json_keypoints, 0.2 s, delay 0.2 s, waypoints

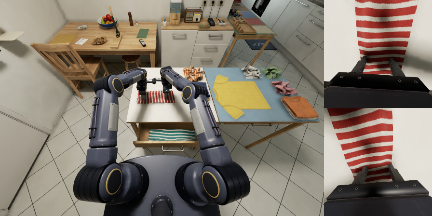R 675 -31 838, 3 0 -100, 100 0 3, 62. L 659 139 837, 3 -1 -100, -100 1 -3, 66. Base. Head 0 56. Camera 46 0 1572, 56 0 -83, 0 -100 0
{"right": {"points": [670.8, -30.7, 957.7, 633.6, -31.0, 836.5, 715.7, -31.1, 839.1]}, "left": {"points": [655.5, 139.4, 956.6, 616.3, 139.0, 835.4, 702.1, 138.5, 838.0]}, "base": [0.0, 0.0, 0.000], "head": [-0.001, 0.979]}

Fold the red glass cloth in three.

{"right": {"points": [669.8, -32.7, 972.2, 633.1, -33.2, 850.8, 715.2, -33.1, 853.8]}, "left": {"points": [654.2, 141.6, 970.9, 616.1, 141.3, 849.3, 701.9, 140.7, 852.7]}, "base": [-0.9, -0.7, 0.000]}
